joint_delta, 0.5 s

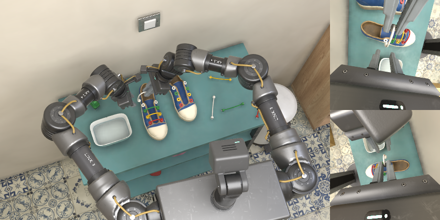R joints 94 0 -101 68 -52 19 73, 583 105 1003, -2 50 -87, 100 4 0, 10. L joints 97 30 -111 89 -54 15 64, 580 167 957, 2 -34 -94, -100 -3 -1, 28. Torso joints 779. Base. Camera -175 261 2674, 37 -11 -92, -23 -97 3

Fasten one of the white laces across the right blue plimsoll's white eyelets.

R499501500500501500499490 L430567538482619580464497 T501 B500500500
